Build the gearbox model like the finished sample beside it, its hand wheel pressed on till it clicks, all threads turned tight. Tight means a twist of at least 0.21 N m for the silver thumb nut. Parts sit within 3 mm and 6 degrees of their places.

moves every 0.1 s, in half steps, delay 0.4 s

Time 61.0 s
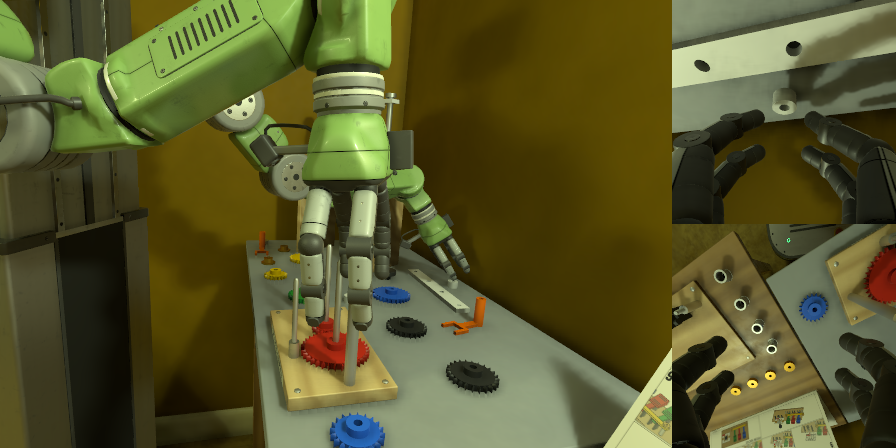C511 R504529333508600498525500597100t518442646i518558646m482558646r482442646e427496340 L580571484557582499502500600035t518526647i518475646m482475646r482525647e475514449

L498498499
hold
Lt501496499i500502500m500503500r500497500
Lt501491499i500508500m500508500r500492500
L498496499498498499500t500489500i500511500m500512500r500488500
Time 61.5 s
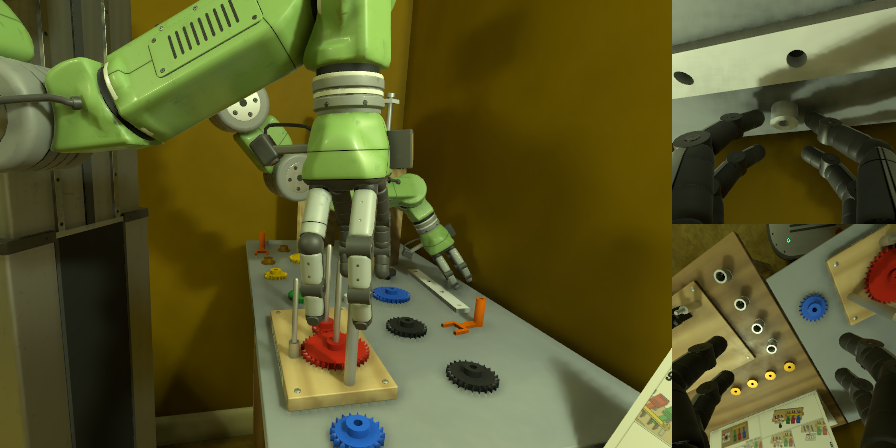C511 R503529333508600498525500597100t518442646i518558646m482558646r482442646e427496340 L581575484557582499502500600035t518526647i518475646m482475646r482525647e477515450

Lt500498499i500503499m500503499r500497499
L497498501500500500500t500495498i500508497m500508497r500492497
Lt500491496i500513495m500511495r500488495
Lt500489496i500515495m500514495r500486495
Lt500489496
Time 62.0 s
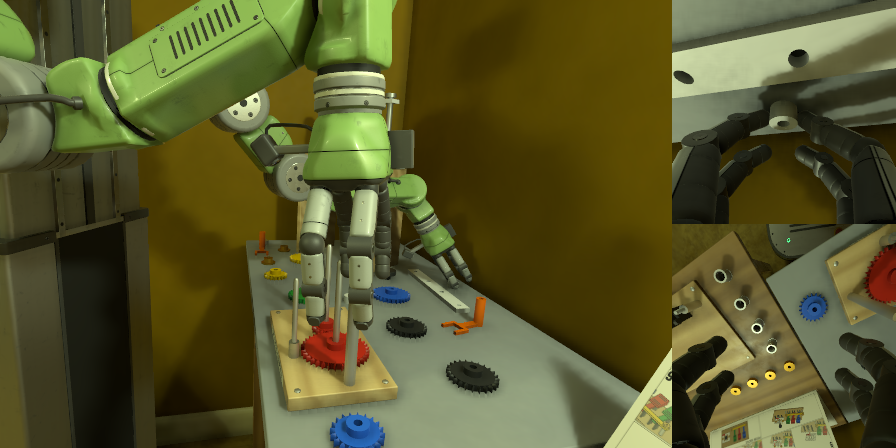C511 R504529333508600498525500597100t518442646i518558646m482558646r482442646e427496340 L581576484558582499501500600021t518518647i518481647m482483646r482517647e477515450

Lt500489496i500515495m500506498
hold
hold
L498494499
L498488499
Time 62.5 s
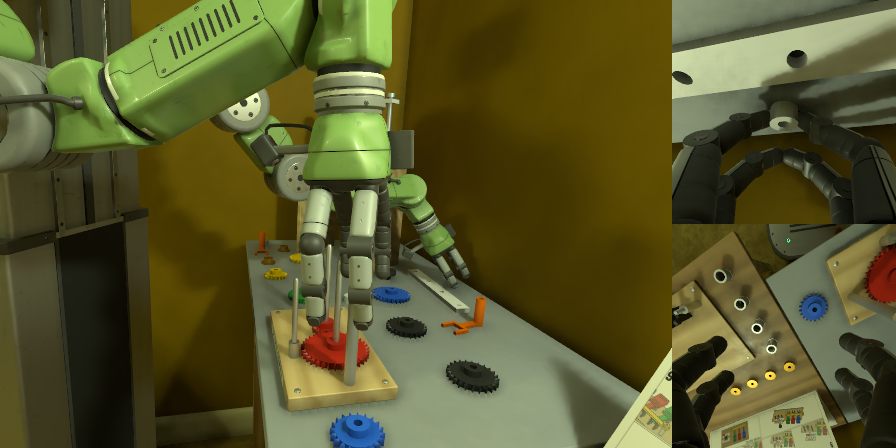C511 R504529333508600498525500597100t518442646i518558646m482558646r482442646e427496340 L581576484557582499501500600018t519517646i518482646m482494642r482506642e477515450

L498470499
L499450495
L501430475501490503500
L502424453500476507500
L504432429497464512500
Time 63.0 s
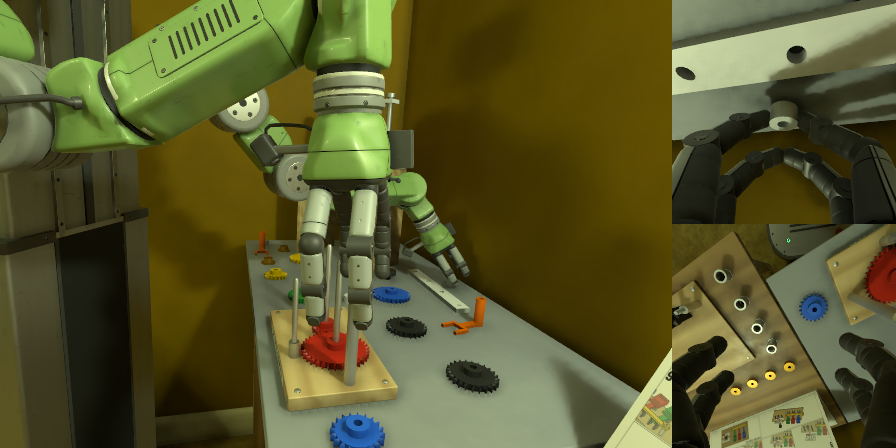C511 R504529333508600498525500597100t518442646i518558646m482558646r482442646e427496340 L581574484557582499501500600018t519516646i518482646m482494642r482506642e477514450

L506446409496454514500
L507460400496450514500
L502464400496450514500
L487466402495456513500e525484468
L468464408495464509500e506488469
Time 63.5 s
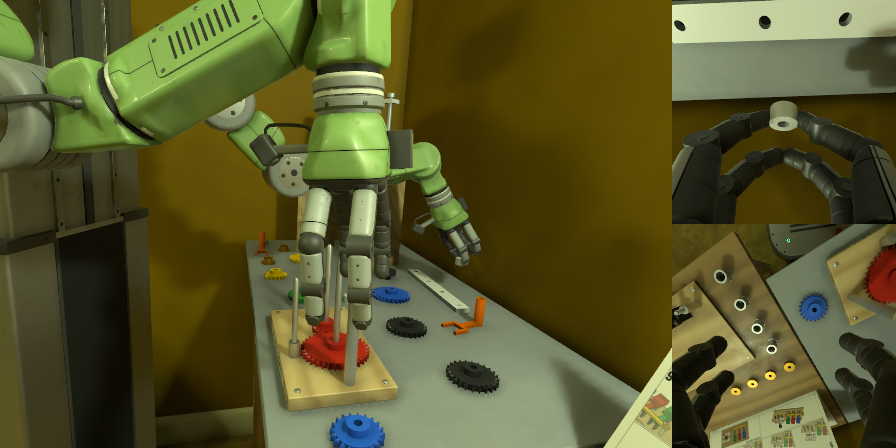C511 R503529333508600498525500597100t518442646i518558646m482558646r482442646e427496340 L582557473551585509481501598018t519516646i518482646m482494642r482506642e476512445

L446466413495476504500e480494475
L432466422496486502500e461500480
L420470431
L414470437500500500500
L408474443501506498500
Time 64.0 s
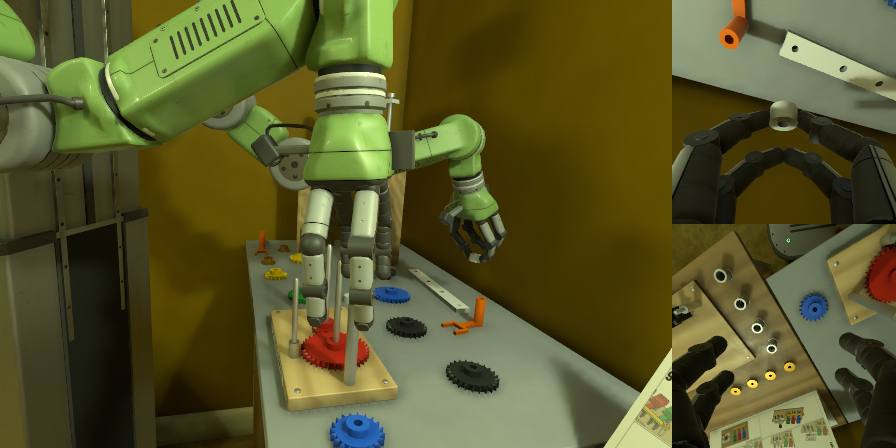C511 R504529333508600498525500597100t518442646i518558646m482558646r482442646e427496340 L578548447536590524445500583018t519516646i518482646m482494642r482506642e481508436

L405474448502512497500
L402476453503516495500
L398476457503518495500
L397478459503518495500
L397478459503518495500
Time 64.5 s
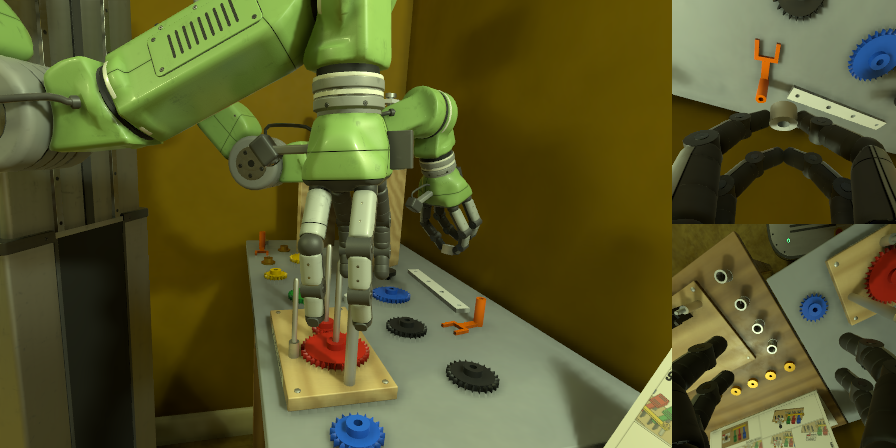C511 R503529333508600498525500597100t518442646i518558646m482558646r482442646e427496340 L553539428538589525445500583018t519516646i518482646m482494642r482506642e460508434

L397480459503520495500
Re500498500 L397482462503520495500e456496569
L404484463503520495500
L409486466503518495500
L423490469500516496500
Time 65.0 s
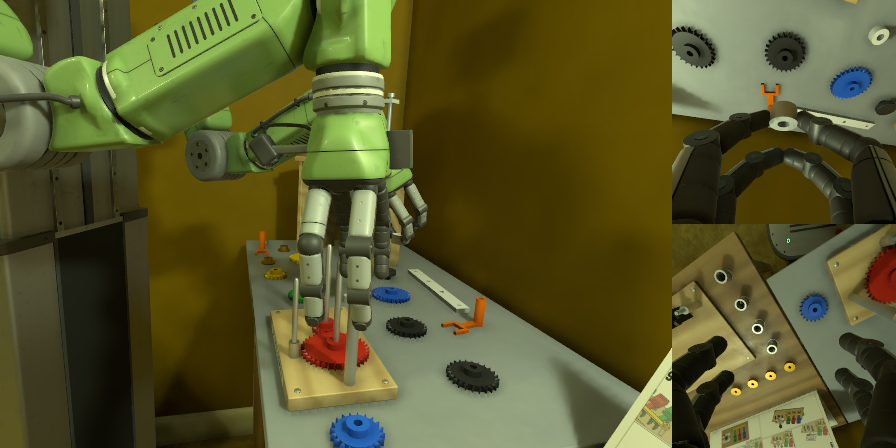C511 R503529333508600498525500597100t518442646i518558646m482558646r482442646e427496340 L529533418547586521458500591018t519516646i518482646m482494642r482506642e442507443

L440496477499512497500
L456504484501508498500
L472508488502506501500
L485506494
hold
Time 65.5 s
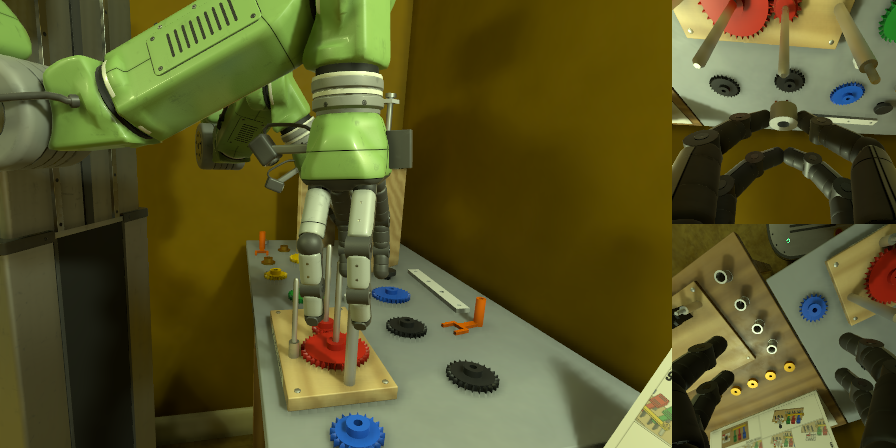C511 R503529333508600498525500597100t518442646i518558646m482558646r482442646e427496340 L506528408555582515473501596018t519516646i518482646m482494642r482506642e438502462

L498500499500500500500
hold
hold
L500502500
L500506500
L500508500e500508500
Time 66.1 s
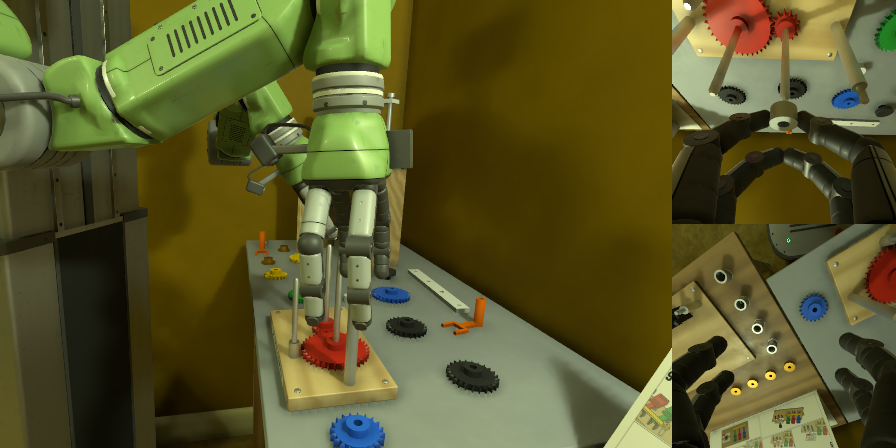C511 R503529333508600498525500597100t518442646i518558646m482558646r482442646e427496340 L501529406556582514476500597018t519516646i518482646m482494642r482506642e441500467

Re500500500 L498510499e500514500
L497510501
L499508502
L500508500
L500508500
L498508499
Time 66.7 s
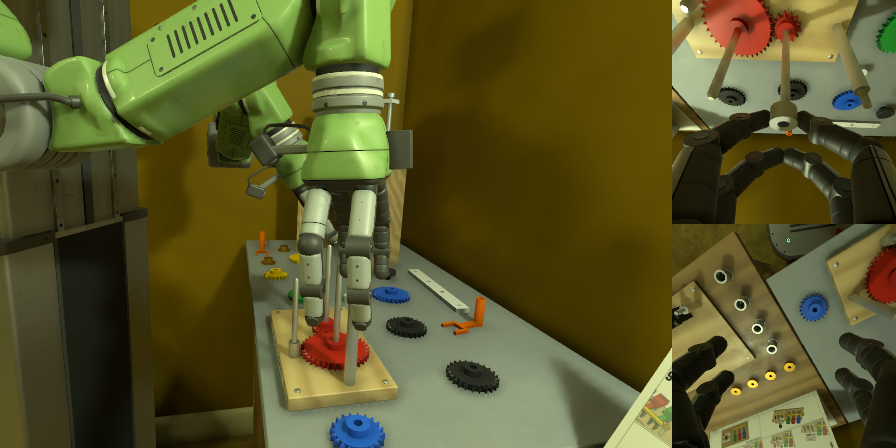C511 R503529333508600498525500597100t518442646i518558646m482558646r482442646e427496340 L501531406556582514476500597018t519516646i518482646m482494642r482506642e441502467

L498508499
L500508500
hold
hold
hold
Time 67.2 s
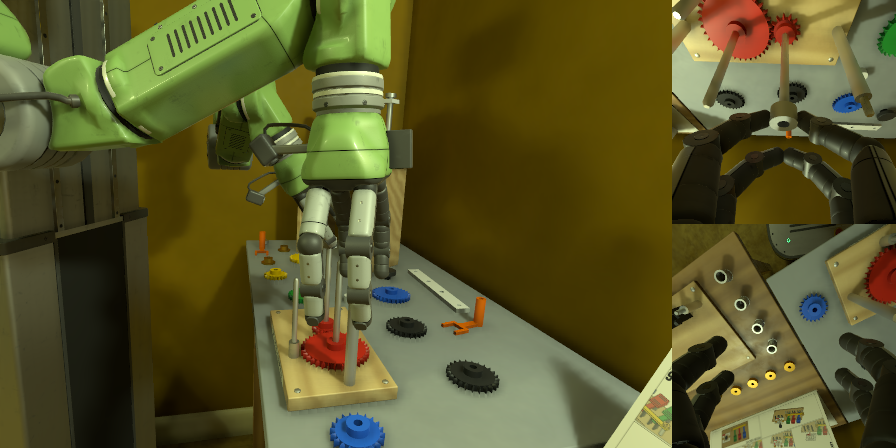C511 R503529333508600498525500597100t518442646i518558646m482558646r482442646e427496340 L501534406556582514476500597018t519516646i518482646m482494642r482506642e441503468

L498524499
L498550499
L498568499
L498576499
L498578499
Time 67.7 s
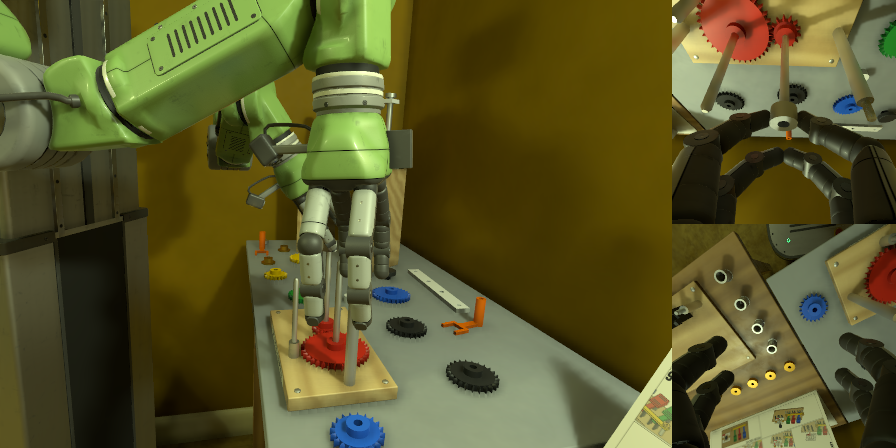C511 R503529333508600498525500597100t518442646i518558646m482558646r482442646e427496340 L501535407556582514476500597018t519516646i518482646m482494642r482506642e441503468

L498576499
L498566499
L498554499
L497538501
L498526499
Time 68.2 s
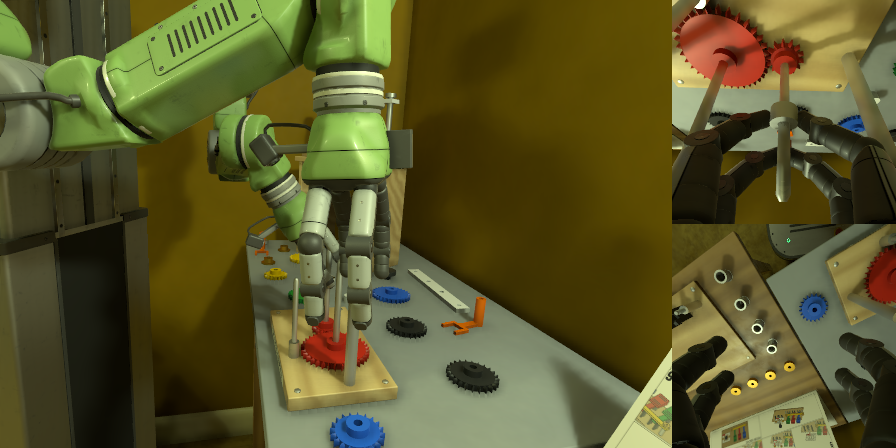C511 R503529333508600498525500597100t518442646i518558646m482558646r482442646e427496340 L501552406556582514476500597018t518517646i518483646m482494642r482506642e440506470

hold
hold
hold
Lt500491497i499511496m500503499
Lt500497499i500504499m500501500r500499500
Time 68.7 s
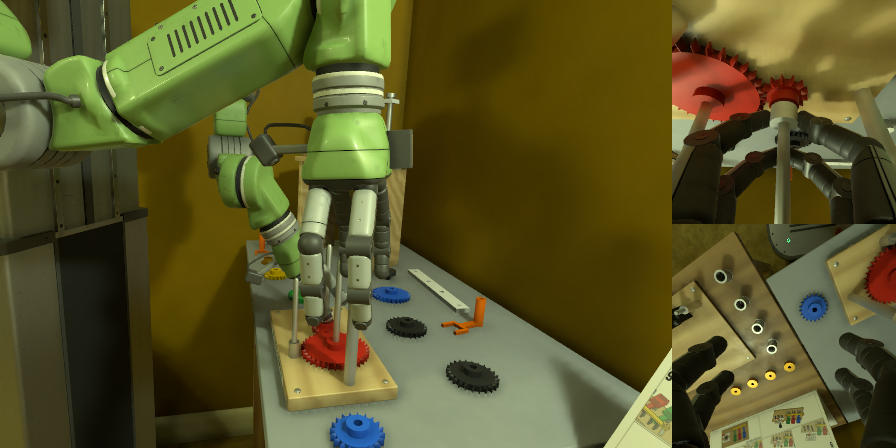C511 R503529333508600498525500597100t518442646i518558646m482558646r482442646e427496340 L501566406556582514476500597018t518517646i518483646m482494642r482506642e440508470

L498498499t500501500i500499500m500499500r500501500e501506503
L498492499t500501500i500499500m500499500r500501500
L500468500t500502500i500498500m500498500r500502500
L500440500t500502500i500498500m500497500r500503500
L504418500499504502500t500505500i500495500m500492501r500508501
L512406500499508506500t500504500i500496500m500489502r500511502
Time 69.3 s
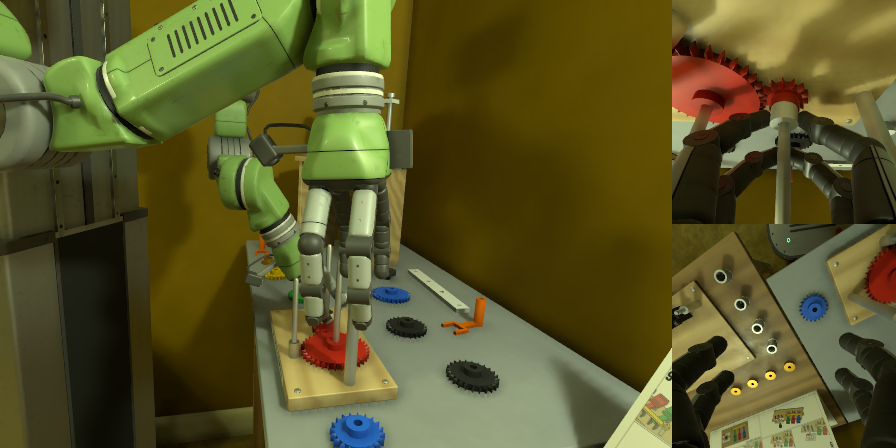C511 R503529333508600498525500597100t518442646i518558646m482558646r482442646e427496340 L501566406556582514476500597021t518518646i518481646m482493643r482507643e440509470

L529408503500522516500m500489503r500511503
L545420505499538525500m500491503r500509503
L554432522498548527500
L555444541499552525500m500497501r500503501
L542456555503546515500
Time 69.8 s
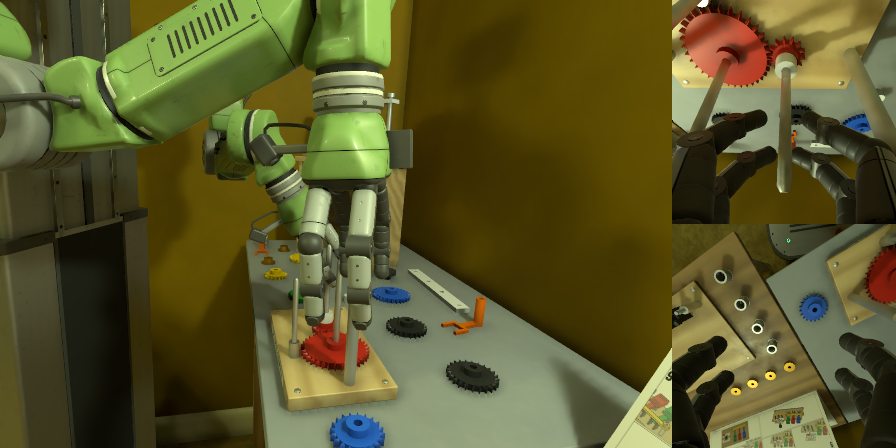C511 R503529333508600498525500597100t518442646i518558646m482558646r482442646e427496340 L504545407551585508484500599031t518523646i518476646m482482644r482518644e435505467

L527464557502536508500m500499500r500501500
L514474552502526504500
L509482540502518501500m500499500
L506490522502510501500
Le526544492
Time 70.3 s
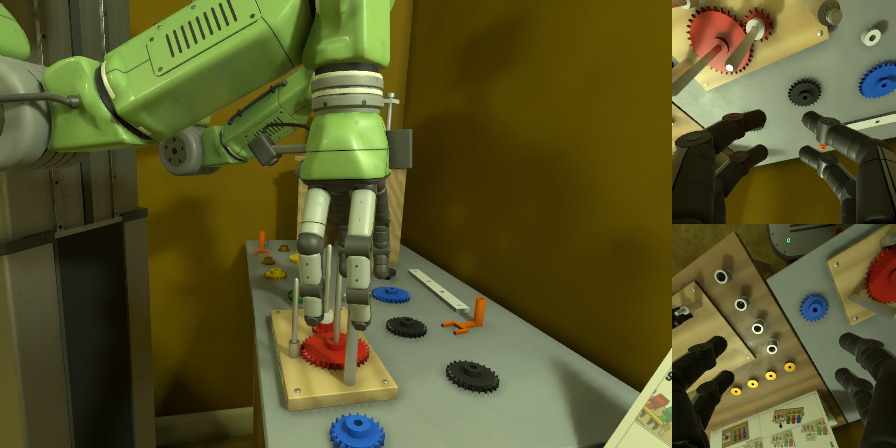C511 R503529333508600498525500597100t518442646i518558646m482558646r482442646e427496340 L515531417534593490525501597031t518523646i518476646m482477646r482523646e428505445

L499500502
Le520546498
hold
hold
R500498500
R500488500e500490500 L498490499e499490502
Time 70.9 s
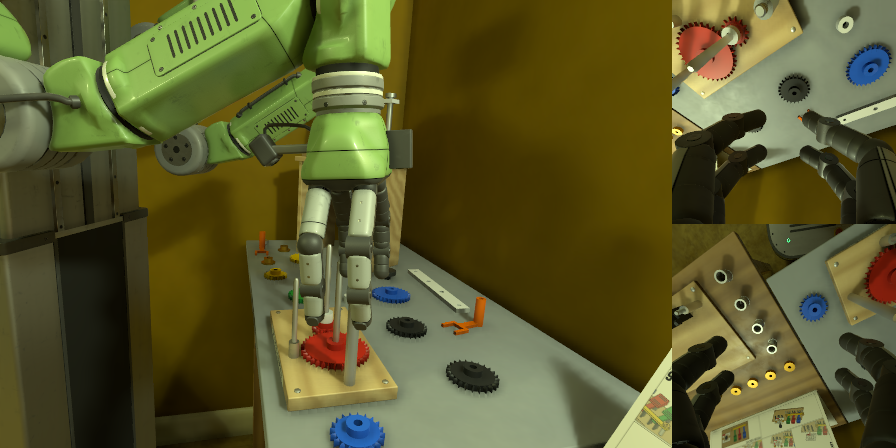C511 R503529333508600498525500597100t518442646i518558646m482558646r482442646e427496340 L516528422532594488534500594031t518523646i518476646m482476646r482524646e429504441

R500474500e500474500 L498472499e500474500
R500460500e500460500 L500458500e500460500
R498452499e500454500 L500452500e500454500
R497454501e500454500 L500456500e500454500
R499466502e498464499 L498466499e497462501
R500482500 L498482499
hold
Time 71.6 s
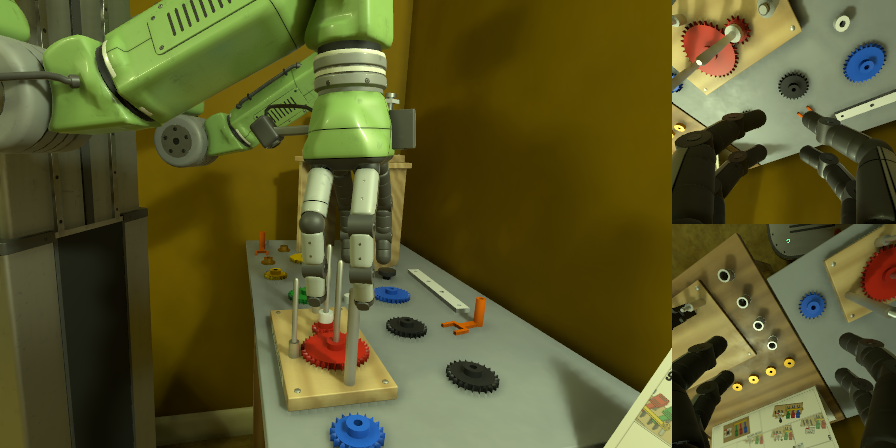C511 R504524333508600498525500597100t518442646i518558646m482558646r482442646e427491340 L516523422532594488534500594031t518523646i518476646m482476646r482524646e429499441

hold
hold
hold
L499500502 B497498507
B491494521
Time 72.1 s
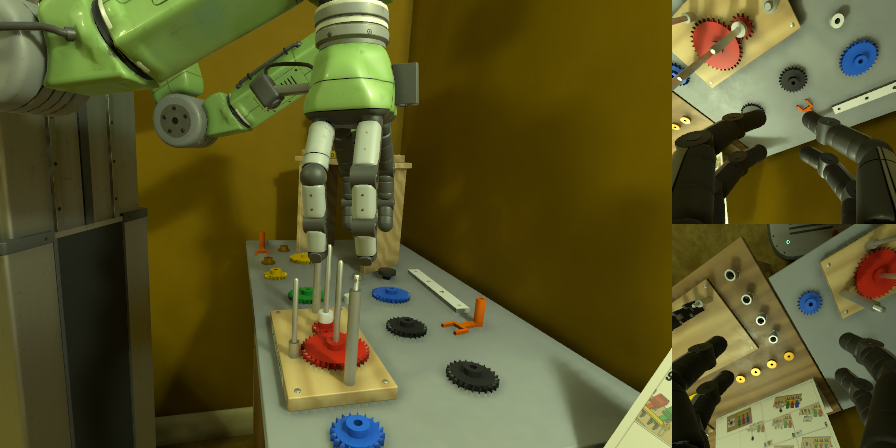C511 R503517333508600498525500597100t518442646i518558646m482558646r482442646e427483340 L516516422532594488534500594031t518523646i518476646m482476646r482524646e429491441

B485489537
B479484551
B475480561
B472478567
B472478568
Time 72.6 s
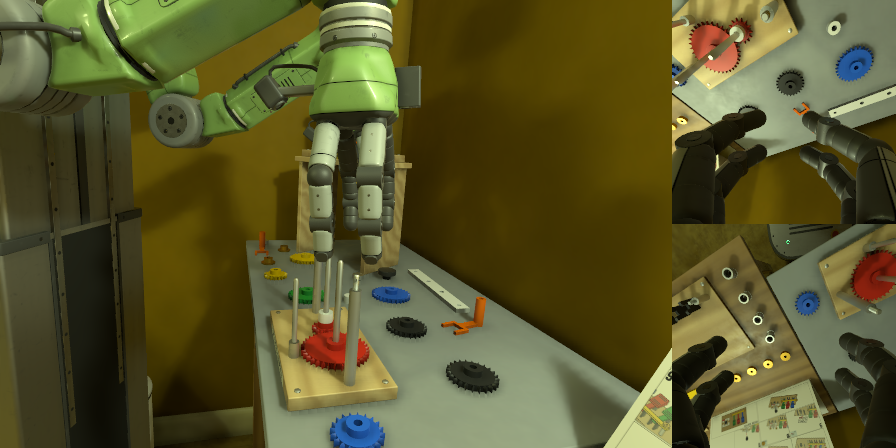C511 R504517337508600498519500598100t518442646i518558646m482558646r482442646e427483338 L512516426532594490528500596031t518523646i518476646m482476646r482524646e422492439

B474480564
B478483555
B483487542
B489492527
hold
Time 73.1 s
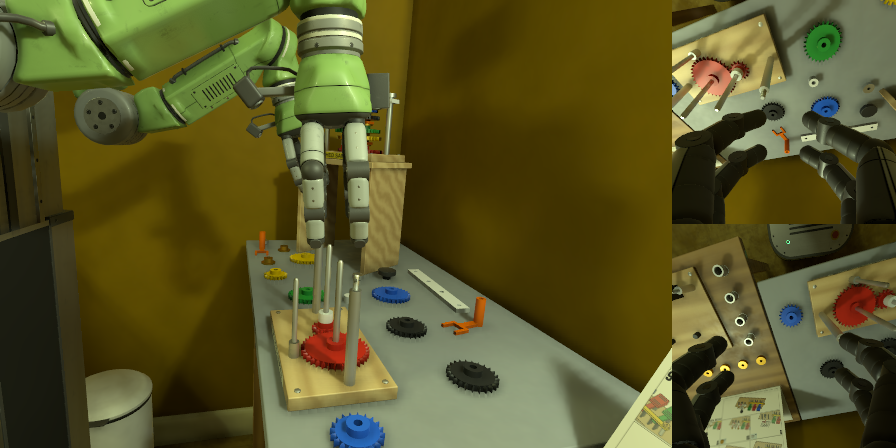C511 R498516345509600500497500600100t518442646i518558646m482558646r482442646e424483332 L487515434534594498507500600031t518523646i518476646m482476646r482524646e400492430

hold
L504496505t500501500i500499500m500499500r500501500 B500500500
L504470505t500502500i500498500m500498500r500502500e519496504
Re500502500 L510446503499502502500e542492508
L544452512499506509500
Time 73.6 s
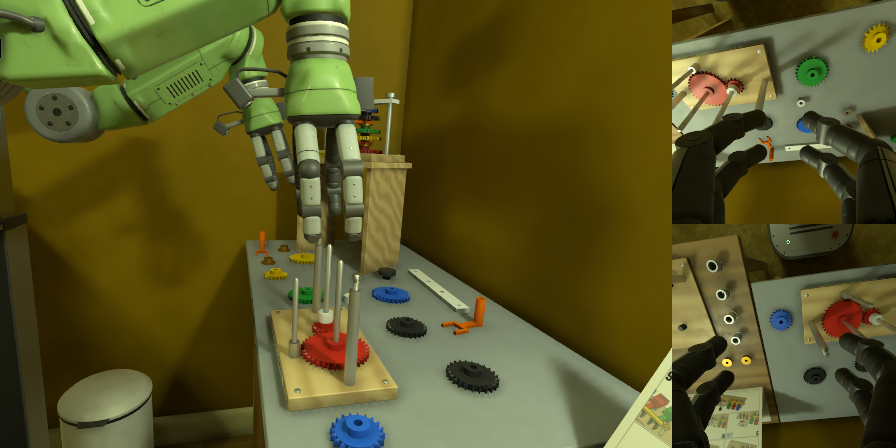C511 R496516349509600502486500599100t518442646i518558646m482558646r482442646e424483327 L475515437535594502496500600031t518523646i518476646m482476646r482524646e387492421

L581476524500508516500
L601502533499510518500
L606522536501512519500
L605536535502512517500
L598542534503512515500
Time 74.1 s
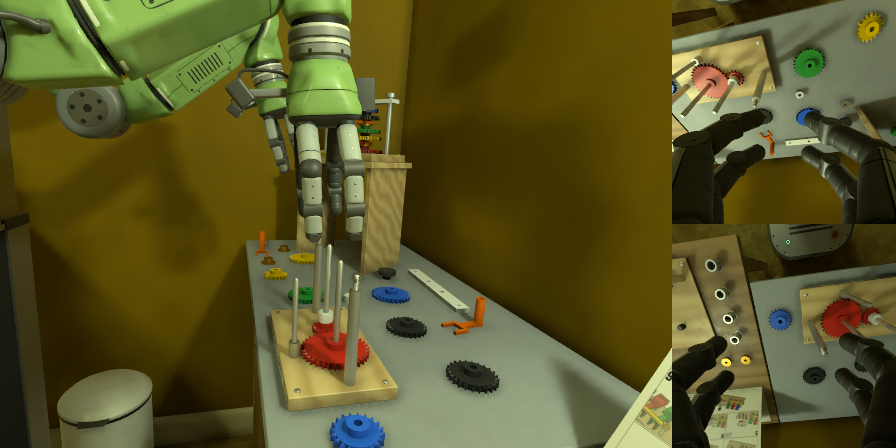C511 R496516350509600501486500599100t518442646i518558646m482558646r482442646e424484327 L481507439530595500499500600035t518525646i518474646m482474646r482525646e396489423

L588548539502512513500
L576554548503514511500
L547562562502516504500
L517566574501518498500
L484562581500518493500
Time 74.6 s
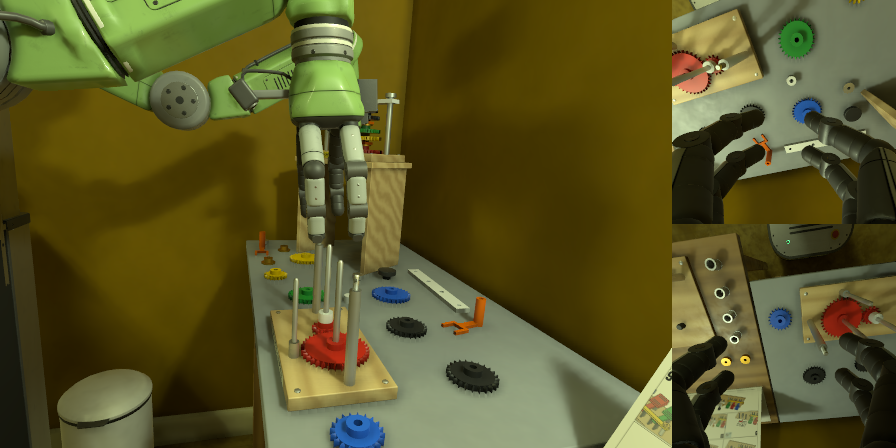C511 R497517350509600501486500599100t518442646i518558646m482558646r482442646e424484327 L508515449512599498509501600035t518525646i518474646m482474646r482525646e429483431

L456556581498516487500
L434552578498514483500
L426546573498512483500
L422540568497510482500
L418538566494510483500
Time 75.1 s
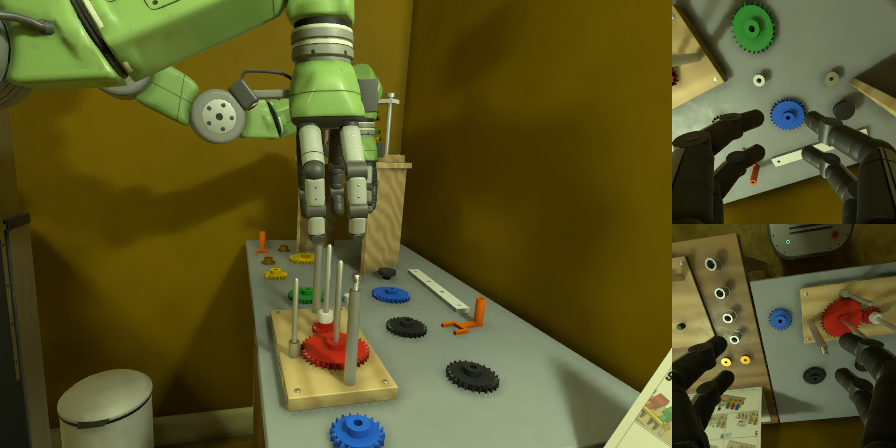C511 R497517350508600501486500599100t518442646i518558646m482558646r482442646e424484327 L515531467510599496525502597035t518525646i518474646m482474646r482525646e441489439

L415536564494510483500
L413534563496510484500
L411534562494510483500
L409534561494510483500
L411532562494510483500
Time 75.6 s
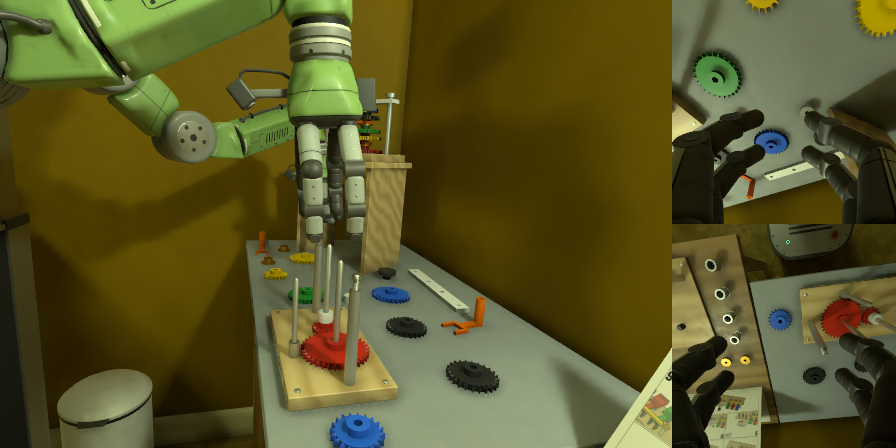C511 R497517350508600501486500599100t518442646i518558646m482558646r482442646e424484327 L493544488527596488536501593035t518525646i518474646m482474646r482525646e424499441

L414532561493510484500
L416534558493510484500e487506543
L421534556495508485500e485506549
L433530549495506488500e487502550
L446524538496506491500
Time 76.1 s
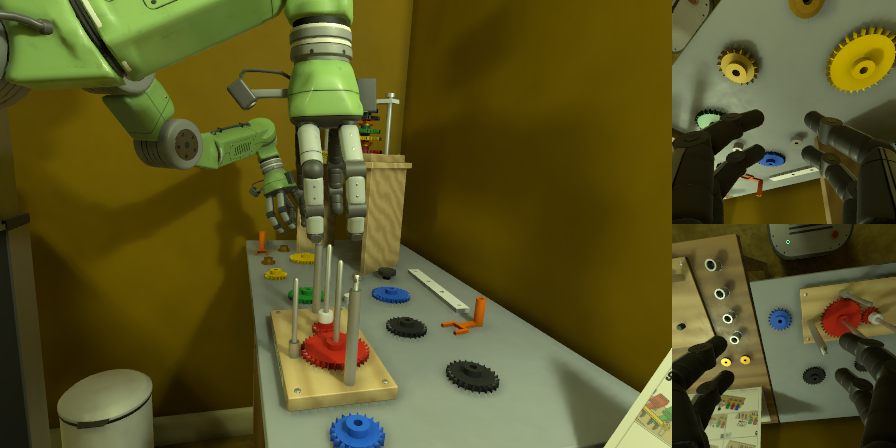C511 R497517350509600502486500599100t518442646i518558646m482558646r482442646e424484327 L469553505541589479545501589035t518525646i518474646m482474646r482525646e417502446

L463520525497504494500
L476514514498502496500
L488508505
hold
hold
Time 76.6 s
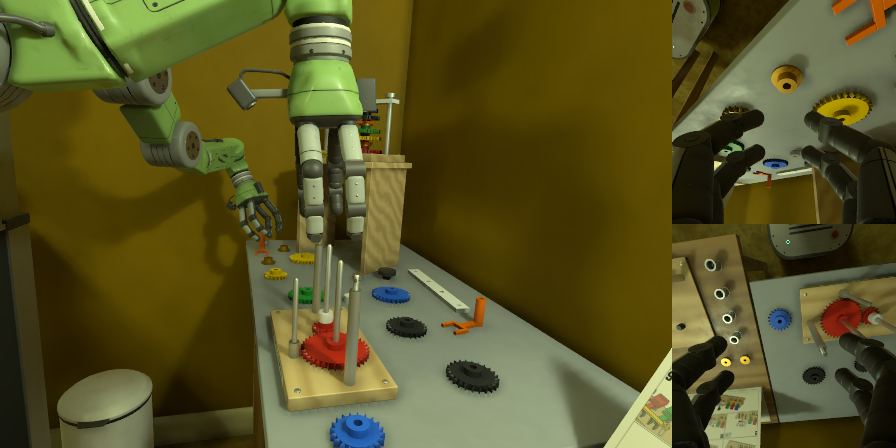C511 R497516350509600501486500599100t518442646i518558646m482558646r482442646e424484327 L454560516549583472550500586035t518525646i518474646m482474646r482525646e414502457

hold
L518518489e506494497
L534540481e509502492
L533548480
L522546485502500501500
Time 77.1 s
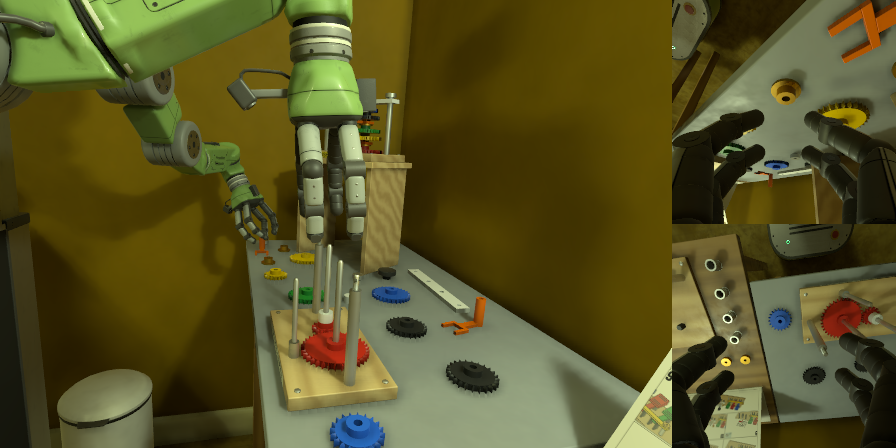C511 R497517350509600501486500599100t518442646i518558646m482558646r482442646e424484327 L452562518549582471551501586035t518525646i518474646m482474646r482525646e413502460

L511534493
L503524495
hold
L498502499
hold
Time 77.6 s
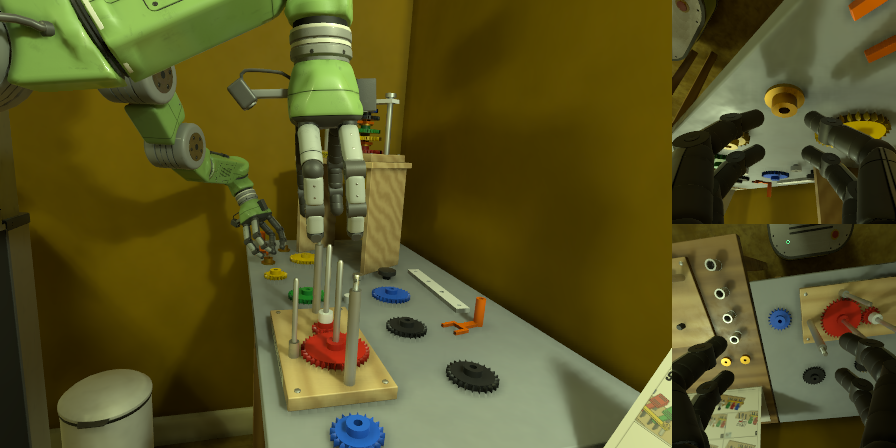C511 R497517350509600501486500599100t518442646i518558646m482558646r482442646e424484327 L459573514549582470551501586035t518525646i518474646m482474646r482525646e415503459

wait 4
L499496497
hold
hold
hold
Lt500495500i500505500m500505500r500495500
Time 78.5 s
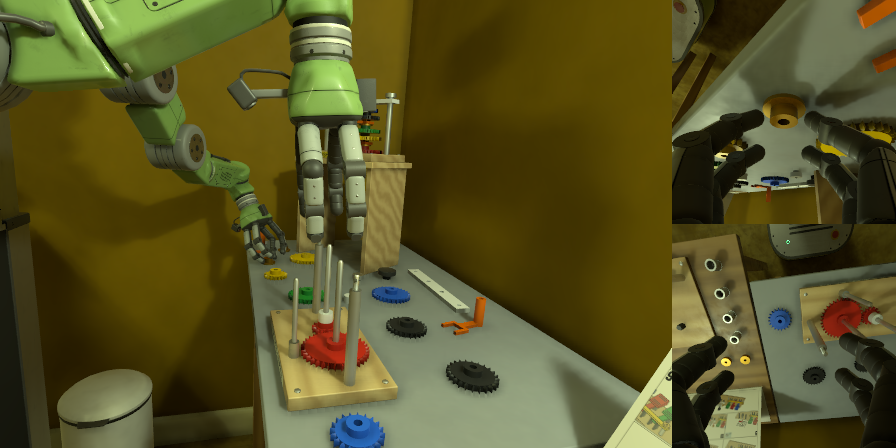C511 R497517350509600501486500599100t518442646i518558646m482558646r482442646e424484327 L459575514549582471551500586035t518525646i518474646m482474646r482525646e415503459

Lt500490500i500510500m500511500r500489500
Lt500492500i500508500m500508500r500492500
Lt500497499i500506498m500506498r500494498
Lt500494497i500510496m500509496r500491496
Lt500491496i500515495m500513495r500487495
Lt500494498i500508498m500506498r500494498
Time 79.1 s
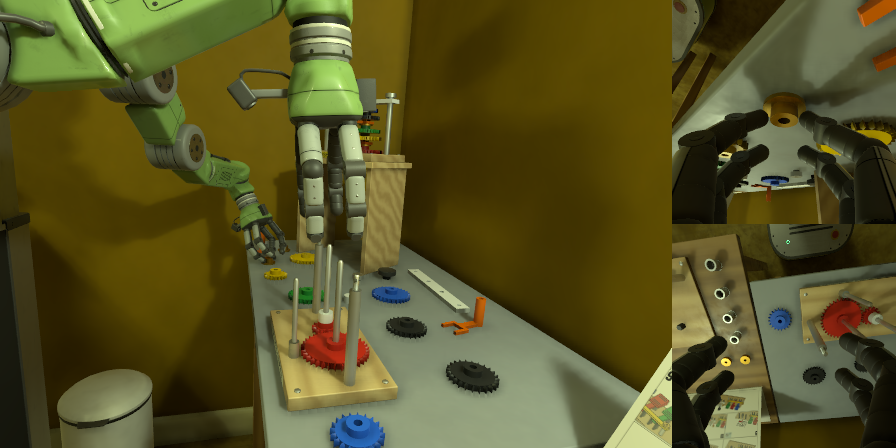C511 R497517350509600501486500599100t518442646i518558646m482558646r482442646e424484327 L459575514549582471551500586023t518519646i518480646m482480647r482519647e415503459

Lt500497499i500504499m500498501r500502501
hold
hold
L499494497
L499488497
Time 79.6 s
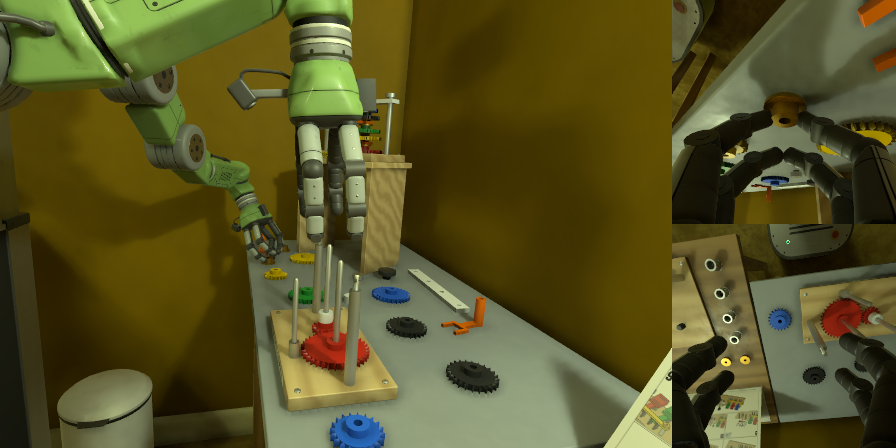C511 R497517350509600501486500599100t518442646i518558646m482558646r482442646e424484327 L459575514549582471551500586019t518518646i518483646m482492642r482508642e415503459

L501470494501502498500
L506452485501506498500
L523442460500518500500
L541442433498532499500t500495499i500507498m500502500r500498500
L552448417498540499500t500494498i500509497m500504499r500497499
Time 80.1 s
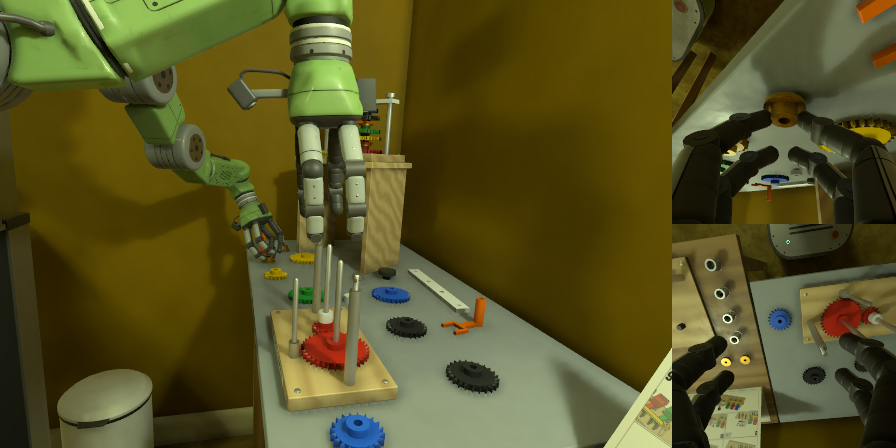C511 R497517350509600501486500599100t518442646i518558646m482558646r482442646e424484327 L459574514549582471551500586020t518518646i518482646m482488644r482512644e415503458

L554452414497542498500t500493498i500510497m500505499r500495499
L557456413497542498500t500492497i500512496m500505498r500495498
L557458413497542498500t500491497i500513496m500505498r500495498
L556458410497542498500i500513495m500504498r500496498
L556460410497542498500t500489497i500514495m500504499r500496499
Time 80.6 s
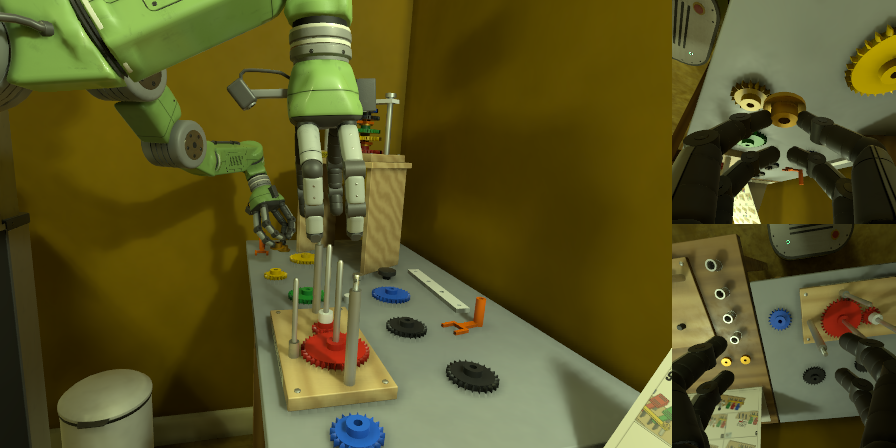C511 R497517350509600501486500599100t518442646i518558646m482558646r482442646e424484327 L469558497539582459573500569019t518517646i518482646m482491644r482510644e418501450

L555462409497542498500
L554462411497544498500
L553462408496544500500
L553462408497544501500
L550462406498544499500e541458489
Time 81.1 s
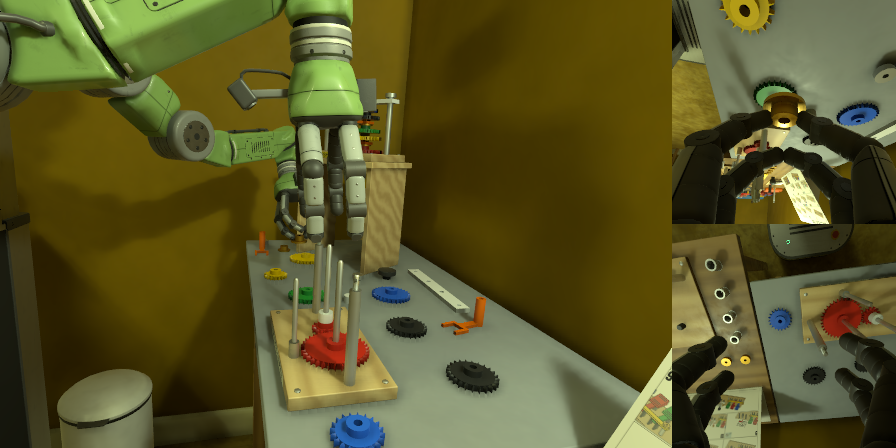C511 R497517350509600501486500599100t518442646i518558646m482558646r482442646e424484327 L483549476524581447592500540018t518517646i518483646m482493643r482507643e423498446

L545462406498544499500
L540464403498544499500
L536466401498544499500
L531464398498544499500
L525466397498544499500
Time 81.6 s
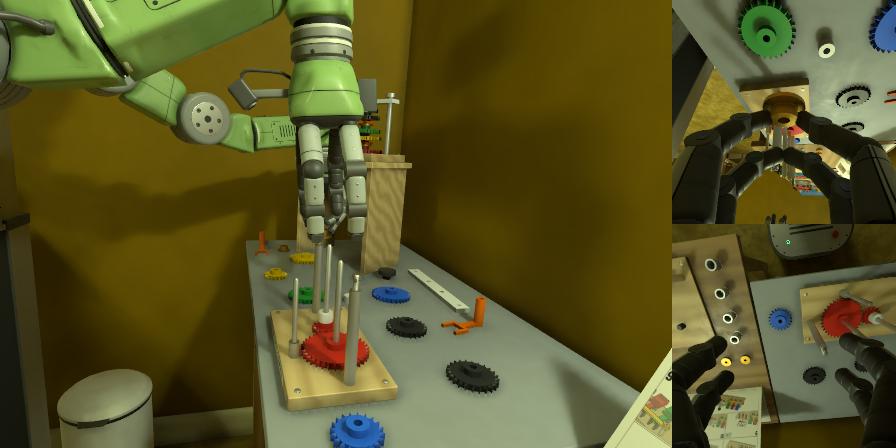C511 R497516350508600501486500599100t518442646i518558646m482558646r482442646e424483327 L497538449497581441600500496018t518517646i518483646m482493643r482506643e435487443

L515470398500544500500
L505472395501546498500
L495478393501546498500
L488482394501544498500
L484488400501540498500
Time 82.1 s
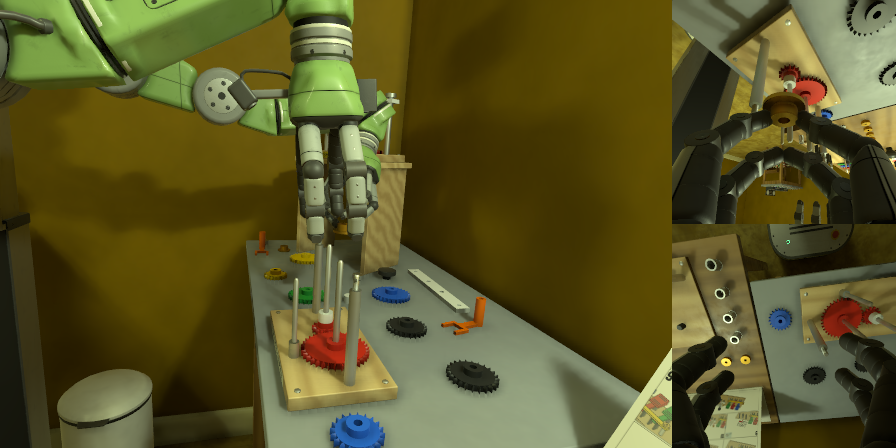C511 R497517350508600501486500599100t518442646i518558646m482558646r482442646e424483327 L504530424476580446591500460018t518517646i518483646m482493643r482506643e444480438

L483494409501536498500
L486504428499528497500
L490514446498522499500
L494520471498512499500
L498518487498506499500
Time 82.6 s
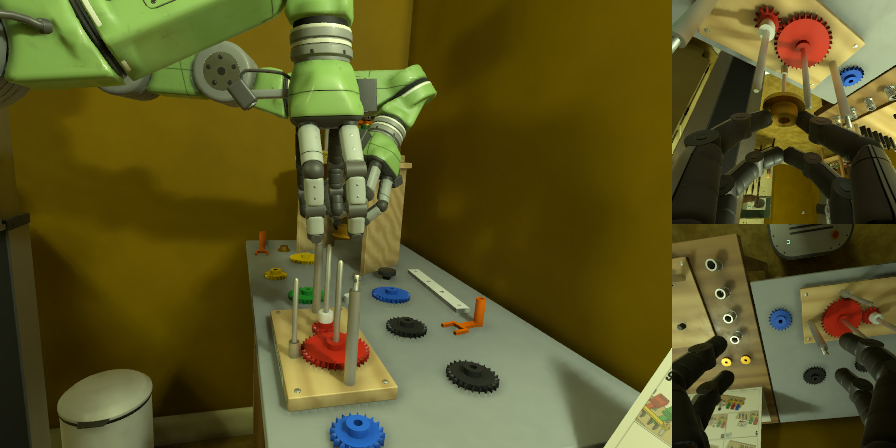C511 R497517350509600501486500599100t518442646i518558646m482558646r482442646e424483327 L502526397457582461568501426018t518517646i518483646m482493643r482506643e451472426

L498510496
hold
L496500502
hold
hold
